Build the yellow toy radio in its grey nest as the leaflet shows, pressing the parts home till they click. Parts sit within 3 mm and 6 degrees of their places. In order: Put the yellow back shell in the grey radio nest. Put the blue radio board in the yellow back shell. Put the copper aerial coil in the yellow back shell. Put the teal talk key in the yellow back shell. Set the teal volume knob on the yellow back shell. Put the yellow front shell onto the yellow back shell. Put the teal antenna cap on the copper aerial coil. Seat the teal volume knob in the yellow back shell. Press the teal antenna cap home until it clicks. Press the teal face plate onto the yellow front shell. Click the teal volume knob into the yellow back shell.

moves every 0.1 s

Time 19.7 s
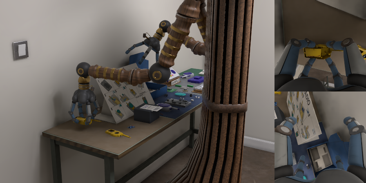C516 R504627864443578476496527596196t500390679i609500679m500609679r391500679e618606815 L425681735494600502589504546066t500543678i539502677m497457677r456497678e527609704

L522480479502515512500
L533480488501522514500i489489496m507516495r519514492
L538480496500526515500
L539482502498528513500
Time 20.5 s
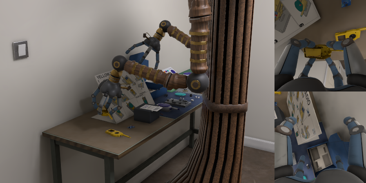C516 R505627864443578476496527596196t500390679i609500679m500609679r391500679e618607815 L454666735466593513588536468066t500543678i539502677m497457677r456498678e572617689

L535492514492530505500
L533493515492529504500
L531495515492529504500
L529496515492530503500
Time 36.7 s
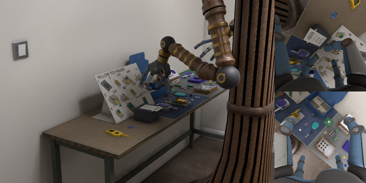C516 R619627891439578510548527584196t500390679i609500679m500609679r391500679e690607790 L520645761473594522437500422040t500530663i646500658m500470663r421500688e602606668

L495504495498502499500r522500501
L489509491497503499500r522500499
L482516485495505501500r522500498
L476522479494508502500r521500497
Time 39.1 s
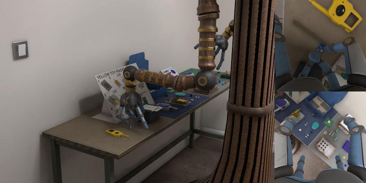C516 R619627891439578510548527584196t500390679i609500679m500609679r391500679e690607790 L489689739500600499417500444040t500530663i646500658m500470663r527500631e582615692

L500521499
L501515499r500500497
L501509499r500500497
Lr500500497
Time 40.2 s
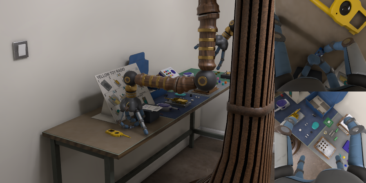C516 R619627891439578510548527584196t500390679i609500679m500609679r391500679e690607790 L489695739500600500417499444040t500530662i646500658m500471662r527500621e582615692

Lr500500497
hold
Lr500500497
Lm500503501
Lr500500498
Lr499500498
L500500499r499500498
Lm500500501r499500498
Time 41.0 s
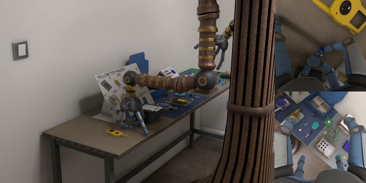C516 R619627891439578510548527584196t500390679i609500679m500609679r391500679e690607790 L489695739500600500417500444037t500529662i646500658m500473663r526500615e582615692

Lt500501501m500499501r500500498
hold
hold
hold
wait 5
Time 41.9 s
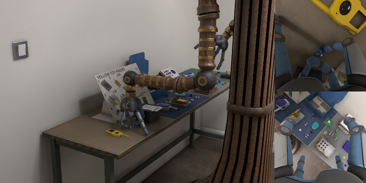C516 R619627891439578510548527584196t500390679i609500679m500609679r391500679e690607790 L489695739500600500417500444037t500529662i646500658m500473663r526500614e582615692

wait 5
L501499499
hold
hold
Lm500501500
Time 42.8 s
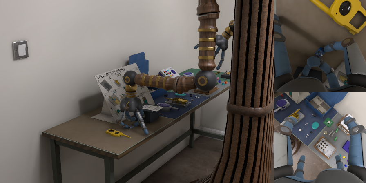C516 R619627891439578510548527584196t500390679i609500679m500609679r391500679e690607790 L489695739500600500417500444038t500530663i646500658m500473663r526500614e582615692

hold
Lm500502500
hold
Lm500501501
Lm500501501
Lm500503500
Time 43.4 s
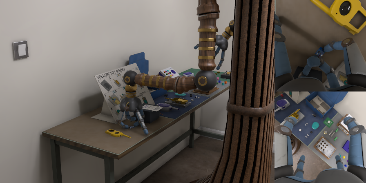C516 R619627891439578510548527584196t500390679i609500679m500609679r391500679e690607790 L489694739500600500417500444036t500530663i646500658m500475664r526500614e582615692

Lm499503501
Lm499503501
Lm499503500
Lm499503500
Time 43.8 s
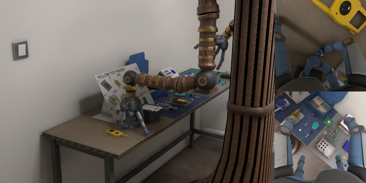C516 R619627891439578510548527584196t500390679i609500679m500609679r391500679e690607790 L489694739500600500417500444032t500530663i646500658m500479664r526500614e582615692

Lm499503500
Lm500503500
hold
hold
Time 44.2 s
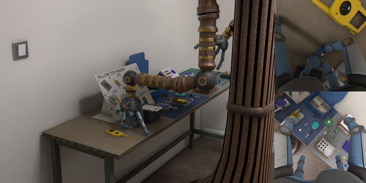C516 R619627891439578510548527584196t500390679i609500679m500609679r391500679e690607790 L489694739500600500417500444030t500530663i646500658m499481664r526500614e582615692

hold
hold
hold
hold
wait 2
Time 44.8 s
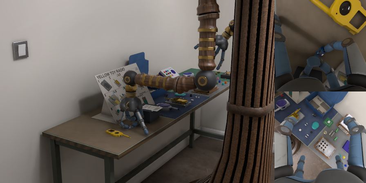C516 R619627891439578510548527584196t500390679i609500679m500609679r391500679e690607790 L489694739500600500417500444030t500531664i646500658m499482664r526500614e582615692

L500495499
L500490499
L500486499
L500482498500498502500
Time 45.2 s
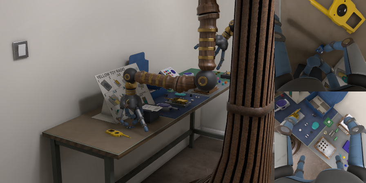C516 R619627891439578510548527584196t500390679i609500679m500609679r391500679e690607790 L489690739499600500417499444029t500530663i646500658m499482664r526500614e582615692

L499473498502495506500
L501466501504493511500
L508461512506494514500
L516460525507495514500
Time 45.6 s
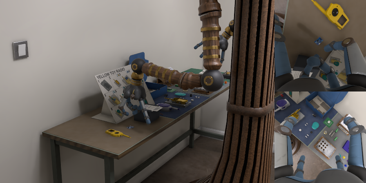C516 R619627891439578510548527584196t500390679i609500679m500609679r391500679e690607790 L490674742482598505423489437029t500530663i646500658m499482664r526500614e588613682

L524467537508496511500
L530477544509497507500
L533486547510498503500
L535493548509498500500
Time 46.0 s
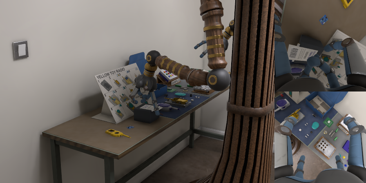C516 R619627891439578510548527584196t500390679i609500679m500609679r391500679e690607790 L503665762473595516428491431029t500530663i646500658m499482664r526500614e593610676

L536498548508498497500
L537500547507499496500
L536502546506499495500
L536503547504499494500
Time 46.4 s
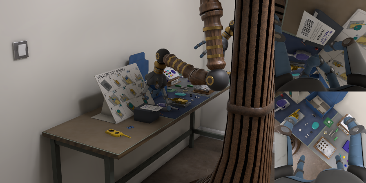C516 R619627891439578510548527584196t500390679i609500679m500609679r391500679e690607790 L519666783478594524430502429029t500530663i646500658m499482664r526500614e593612679

L536504547503499493500
L535504548502498493500
L534505548500498493500
L534504548498498493500
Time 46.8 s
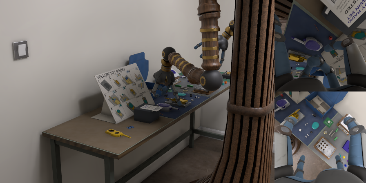C516 R619627891439578510548527584196t500390679i609500679m500609679r391500679e690607790 L535668804486596524432509427029t500530663i646500658m499482664r526500614e588615691

L534504548496497494500
L534504549494497495500
L533504549492497495500
L532504549490497496500
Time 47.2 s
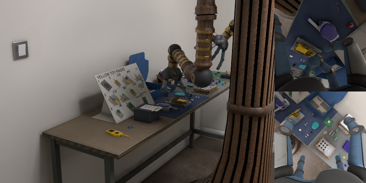C516 R619627891439578510548527584196t500390679i609500679m500609679r391500679e690607790 L551670826492599513437505422029t500530663i646500658m499482664r526500614e581617713

L530505545490497497500
L526505540490498498500
L520505529492498499500
L513506519495498499500
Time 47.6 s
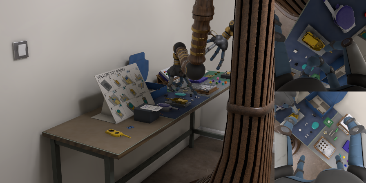C516 R619627892439578510548527584196t500390679i609500679m500609679r391500679e690606790 L561673841493600498440494420029t500530663i646500658m499482664r526500614e575614738

L507510508
L501511501
L500507498
hold
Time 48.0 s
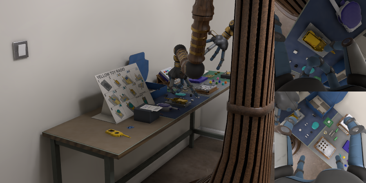C516 R619627891439578510548527584196t500390679i609500679m500609679r391500679e690606790 L562677843494600497441494420029t500530663i646500658m499482664r526500614e575613741

L500500499
hold
L499499498501501501500
L497497492506503501500
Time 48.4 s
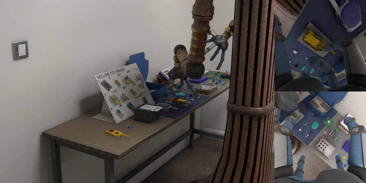C516 R619627892439578510548527584196t500390679i609500679m500609679r391500679e690606790 L562677843493600499440495420029t500530663i646500658m499482664r526500614e575613740

L495495483511505502500
L492492473515508503500
L489489466517511504500
L485486459517513505500
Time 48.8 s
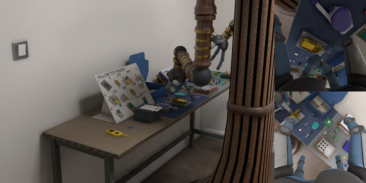C516 R619627891439578510548527584196t500390679i609500679m500609679r391500679e690606790 L557673831491597522429510430029t500530663i646500658m499482664r526500614e580617718

L483484453514515506500e518498427
L481482450508515507500
L480481450502514508500
L481481451496513509500
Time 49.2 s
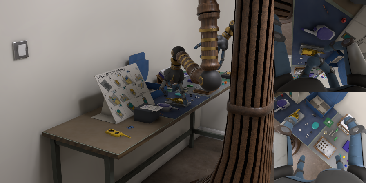C516 R619627891439578510548527584196t500390679i609500679m500609679r391500679e690607790 L549665810488593534415507448029t500530663i646500658m499482664r526500614e587615690

L481481451492513511500
L483481454488512514500
L486483459486510517500
L490487468488508516500
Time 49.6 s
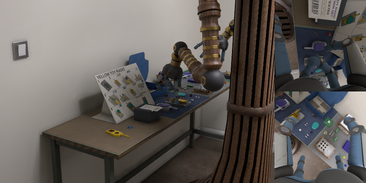C516 R619627891439578510548527584196t500390679i609500679m500609679r391500679e690607791 L541657791472594522408481465029t500530663i646500658m499482664r526500614e588612679

L494491477491505514500
L497495487494502509500
L499498495497501504500
hold
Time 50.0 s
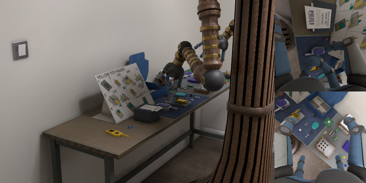C516 R619627891439578510548527584196t500390679i609500679m500609679r391500679e690607790 L539655787463591517410469470029t500530663i646500658m499482664r526500614e587611675

hold
hold
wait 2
L500501499
hold
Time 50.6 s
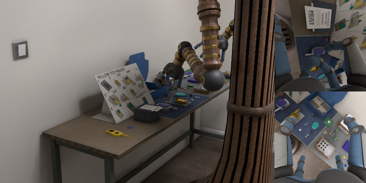C516 R619627891439578510548527584196t500390679i609500679m500609679r391500679e690607790 L539655787463591517410469470029t500530663i646500658m499482664r526500614e587611675

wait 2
Lt500496502i494500506m500500503r500500506
Lt500482506i475499519m500497512r494499531
Lt500462505i435496532m500491520r478498556
Lt500450495i413495528m500489520r452497562
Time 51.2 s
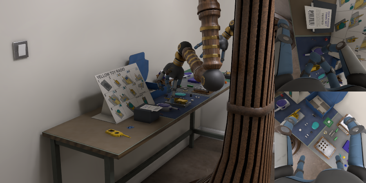C516 R619627891439578510548527584196t500390679i609500679m500609679r391500679e690607790 L539655787463591517410469470015t500511671i619499677m499477677r521499646e587611675

Lt500462490i421496514m500493511r459497540
Lt500473486i449498501m500494505r457502526
Lt500482488i483499499m500502501r475506517
Lt500486490i496500499m500504498r474508515
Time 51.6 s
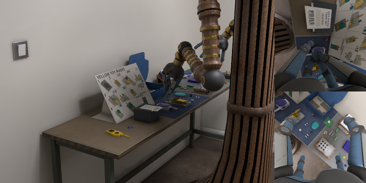C516 R619627891439578510548527584196t500390679i609500679m500609679r391500679e690607790 L539655787463591517410469470007t500493676i541495691m499467690r512484667e587611675

Lt500493495i493502491m500509488r468509510
Lt500498498i488504470m500505469r463511491
Lt500506503i493505449m501494452r461511474
Lt500505502i503503456m501491459r467510475
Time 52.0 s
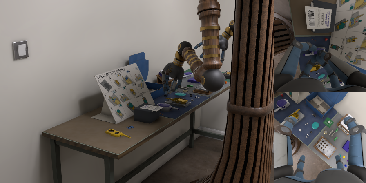C516 R619627891439578510548527584196t500390679i609500679m500609679r391500679e690607790 L539655787463591517410469470000t500496677i525499660m499477659r488493651e587611675

Li505501473m501490477r482505481
Li506500494m500495491r491503495
Li504500496m500496496r494503497
Li503500497r495502498
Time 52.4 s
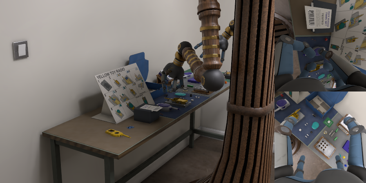C516 R619627891439578510548527584196t500390679i609500679m500609679r391500679e690607790 L539655787463591517410469470013t500500679i533500635m500468633r469499634e587611675

L499504500m500498499r496501498
L497509501
L494517503
L492526505
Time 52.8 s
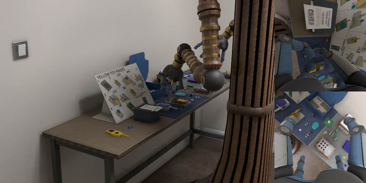C516 R619627891439578510548527584196t500390679i609500679m500609679r391500679e690607790 L538659788463591516410469470015t500500679i534500632m500466632r466500632e587611676

L492531505
L494531503
L497526501
L499518499
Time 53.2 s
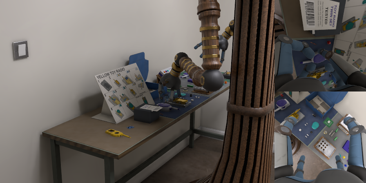C516 R619627891439578510548527584196t500390679i609500679m500609679r391500679e690607790 L535673790463591516410468470015t500500679i534500632m500466632r465500632e587612677

L501510498
hold
hold
hold
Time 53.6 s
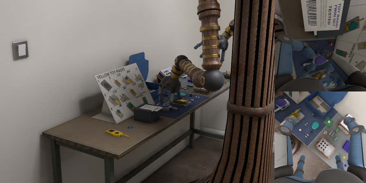C516 R619627891439578510548527584196t500390679i609500679m500609679r391500679e690607790 L535675789463591517410469470015t500500679i534500632m500466632r465500632e587612677

hold
hold
L499499500
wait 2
L500501499
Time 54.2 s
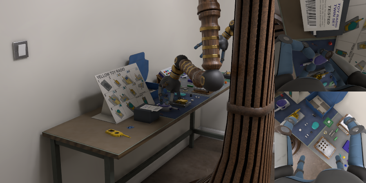C516 R619627891439578510548527584196t500390679i609500679m500609679r391500679e690607790 L535675790463591517410469470015t500500679i534500632m500466632r465500632e587612677

L500507499
L500515499
L500521499
L500524499
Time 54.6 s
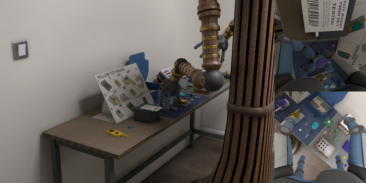C516 R619627891439578510548527584196t500390679i609500679m500609679r391500679e690607790 L535681790463591516410468470015t500500679i534500632m500466632r465500632e587612677

L500522499
L500518499
L500513499
L501508499
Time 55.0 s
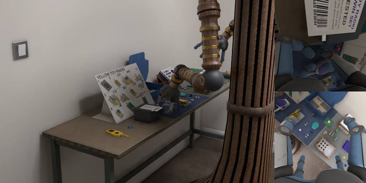C516 R619627891439578510548527584196t500390679i609500679m500609679r391500679e690607790 L535689789463591516410468470015t500500679i534500632m500466632r465500632e587612678

hold
hold
hold
L502500495t500499500
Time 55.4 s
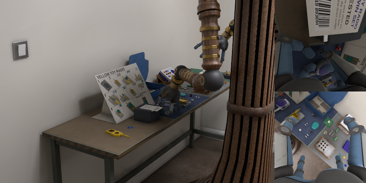C516 R619627891439578510548527584196t500390679i609500679m500609679r391500679e690607790 L535690789463591517410469470015t500500679i534500632m500466632r465500632e587612678

L505500490
L507501486
L507500485
L507500485
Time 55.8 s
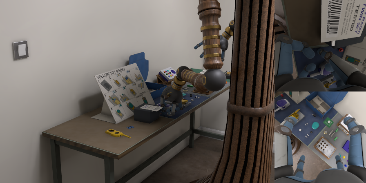C516 R619627891439578510548527584196t500390679i609500679m500609679r391500679e690607790 L538690784463591517410469470014t500499679i534500632m500466632r465500632e588610673

L508501485t500501500
L508500485
L508500486
L507500486
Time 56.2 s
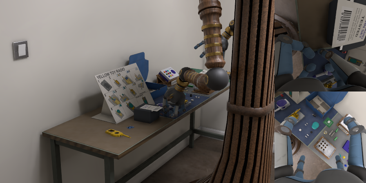C516 R619627891439578510548527584196t500390679i609500679m500609679r391500679e690607790 L542690777463591517410469470015t500500678i534500632m500466632r465500632e589607667

L507500485
L507500485
L507500486
L507500487
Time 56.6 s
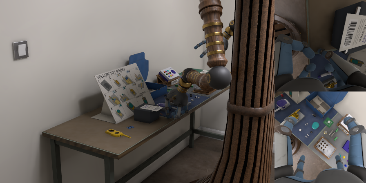C516 R619627891439578510548527584196t500390679i609500679m500609679r391500679e690607790 L545690771463591517410469470015t500500679i534500632m500466632r465500632e591605661

L506500488e499494489
L504499493
hold
L500500500
hold
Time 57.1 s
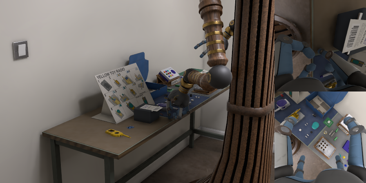C516 R619627891439578510548527584196t500390679i609500679m500609679r391500679e690607790 L546690769463591517410469470015t500500679i534500632m500466632r465500632e590603657

hold
hold
L501493502
L501486505
L497486512500501502500
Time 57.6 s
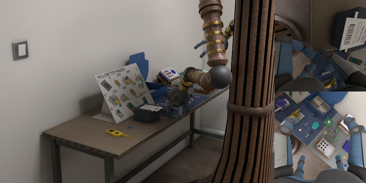C516 R619627891439578510548527584196t500390679i609500679m500609679r391500679e690607790 L546687770463591517410469470015t500500679i534500632m500466632r465500632e590603658

L491489518499502503500
L487492523499502503500
L486494525499502504500
L485495525498503505500
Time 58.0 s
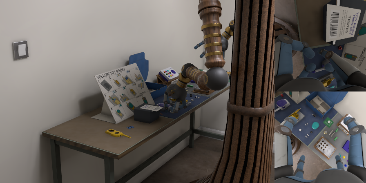C516 R619627891439578510548527584196t500390679i609500679m500609679r391500679e690607790 L541684780459589517411464473015t500500679i534500632m500466632r465500632e588607666

L486495523498503504500
L488495519499502503500
L491496513500501503500
L495498507
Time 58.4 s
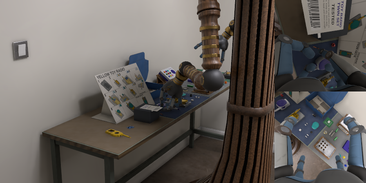C516 R619627891439578510548527584196t500390679i609500679m500609679r391500679e690607790 L536682788454587516412458477015t500500679i534500632m500466632r465500632e586611675

hold
hold
hold
hold
L501507499
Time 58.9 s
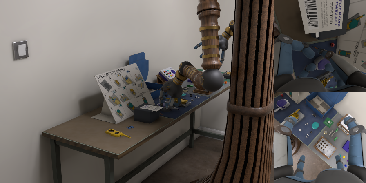C516 R619627891439578510548527584196t500390679i609500679m500609679r391500679e690607790 L535682789454587517412458477015t500500679i534500632m500466632r465500632e586611675

L501515498
L500518498
L500516498
L500512498
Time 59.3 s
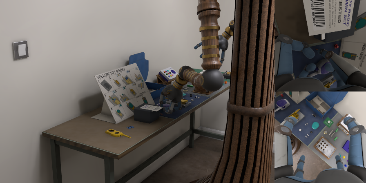C516 R619627891439578510548527584196t500390679i609500679m500609679r391500679e690607790 L536689788454587517412458477015t500500679i534500632m500466632r465500632e586611676

L501508498
L502503496
L503501493
L503501491
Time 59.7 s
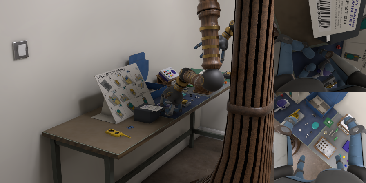C516 R619627891439578510548527584196t500390679i609500679m500609679r391500679e690607790 L536691787454587517412458477015t500501679i534500632m500466632r465500632e586611674

L503501491
L502501494t500499500
L501501497
hold
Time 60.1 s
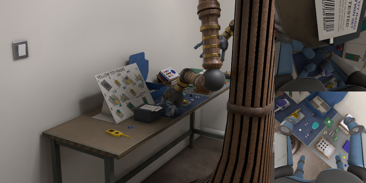C516 R619627891439578510548527584196t500390679i609500679m500609679r391500679e690607790 L537691785454587517412458477014t500500679i534500632m500466632r465500632e587610672

hold
L499496499
L497491501
L491493505
